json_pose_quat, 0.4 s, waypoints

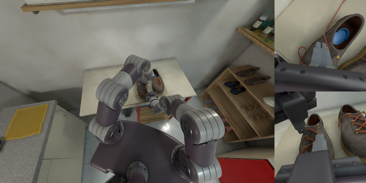R 503 104 1012, 80 55 -23, 57 -82 0, 0. L 520 190 1020, 17 36 -92, 91 -42 0, 2. Base. Camera 8 25 1750, 50 18 -84, 34 -94 0
{"right": {"position": [0.503, 0.104, 1.012], "rotation": [0.186, -0.749, -0.232, -0.592], "gripper": 0.000}, "left": {"position": [0.520, 0.190, 1.020], "rotation": [0.109, -0.824, -0.529, -0.173], "gripper": 0.002}, "base": [0.000, 0.000, 0.000]}

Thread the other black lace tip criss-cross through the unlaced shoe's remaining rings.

{"right": {"position": [0.503, 0.104, 1.009], "rotation": [0.186, -0.751, -0.232, -0.590]}, "left": {"position": [0.521, 0.196, 1.020], "gripper": 0.000}}
